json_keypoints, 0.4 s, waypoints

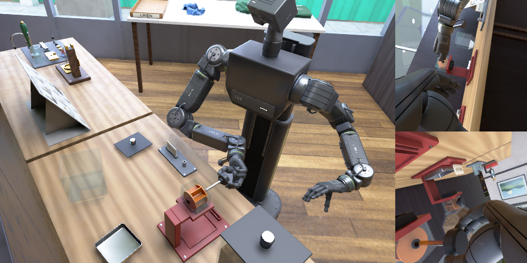R 453 104 175, 92 -12 37, 22 94 -26, 33, tips 13 15 104, 20 62 105, 5 61 105, -9 36 47, -19 35 43. L 227 374 39, 72 -3 -69, -40 80 -45, 81, tips 13 10 103, 18 -89 104, 3 -90 105, -11 -90 102, -24 -88 86. Camera 998 377 880, -62 -45 -64, -62 78 5
{"right": {"points": [342.7, 117.6, 131.3, 447.5, 78.6, 182.3, 459.4, 128.6, 168.3], "thumb": [12.7, 15.3, 104.3], "index": [19.8, 61.6, 105.2], "middle": [5.0, 60.6, 104.9], "ring": [-8.9, 35.8, 46.8], "little": [-18.5, 35.4, 42.9]}, "left": {"points": [141.0, 377.4, 122.2, 207.1, 414.3, 16.4, 247.8, 334.3, 61.9], "thumb": [12.6, 10.4, 103.3], "index": [17.7, -89.1, 104.2], "middle": [3.3, -89.6, 105.2], "ring": [-10.5, -90.1, 102.1], "little": [-23.6, -87.9, 85.7]}}

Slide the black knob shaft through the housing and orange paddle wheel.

{"right": {"points": [353.1, 115.5, 129.0, 458.6, 83.2, 179.9, 467.4, 119.4, 170.1], "thumb": [14.6, 38.2, 98.3], "index": [19.1, 49.8, 102.5], "middle": [4.5, 49.9, 101.2], "ring": [-9.1, 36.0, 46.5], "little": [-18.2, 35.4, 43.0]}, "left": {"points": [140.9, 377.4, 122.3, 207.1, 414.3, 16.4, 247.8, 334.3, 61.8]}}
